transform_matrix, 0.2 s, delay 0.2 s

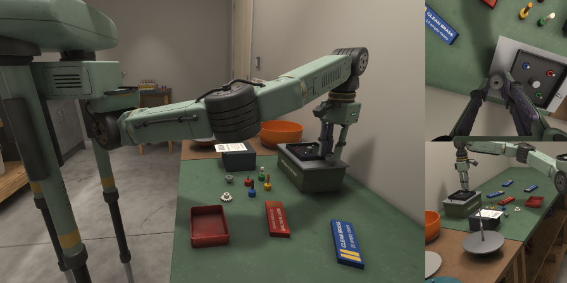R 830 -68 130, 0 0 -100, -29 96 0, 26. Base. Camera 431 -610 382, 9 93 -35, 99 -10 -2
matrix: -0.958 -0.287 -0.002 0.830 -0.287 0.958 -0.004 -0.068 0.003 -0.004 -1.000 0.130; gripper: 0.026
base: 0.000 0.000 0.000

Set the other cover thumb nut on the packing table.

matrix: -0.967 -0.254 0.000 0.830 -0.254 0.967 0.004 -0.067 -0.001 0.004 -1.000 0.129; gripper: 0.040
